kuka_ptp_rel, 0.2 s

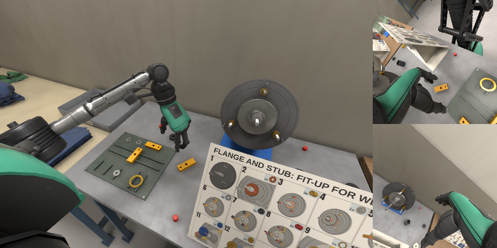R joints 126 35 -72 81 -95 106 -136, 473 -151 594, 0 0 -100, 100 0 0, 96, tips 15 -12 123, 21 106 124, 4 106 125, -13 107 122, -28 104 102. L joints 45 55 -37 104 88 -99 -69, 413 256 170, 9 26 -96, 28 92 28, 70, tips 16 -6 127, 26 -92 128, 7 -90 128, -10 -40 65, -21 -39 59. Torso joints 364. Base. Head 26 39. Camera 89 37 565, 68 33 -65, 43 -90 -1

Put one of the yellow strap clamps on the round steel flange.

L: PTP_REL {A1 -4.54, A2 0.52, A3 0.59, A4 0.43, A5 -2.40, A6 7.46, A7 5.67}
L: GRIP(94.2)
L: SET_thumb({thumb_x -0.4, thumb_y -0.3, thumb_z 1.0})
L: SET_index({index_x -2.4, index_y -2.1, index_z -0.5})
L: SET_middle({middle_x -0.2, middle_y -3.1, middle_z -1.3})
L: SET_ring({ring_x 0.0, ring_y 0.1, ring_z 1.6})
